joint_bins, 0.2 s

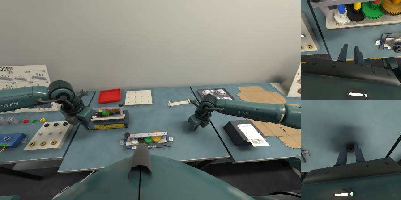R joints 69 61 -95 109 -108 71 -151, 397 -281 16, 0 1 -100, 39 -92 0, 23. L joints 99 63 -112 119 -93 76 -142, 386 267 122, 0 0 -100, -30 -95 0, 21. Torso joints 431. Base. Camera 111 -6 542, 71 -5 -70, -7 -100 0

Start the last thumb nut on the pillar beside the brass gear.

132 129 130 133 130 133 130 0 128 128 128 128 128 128 128 49 128 128 128 128
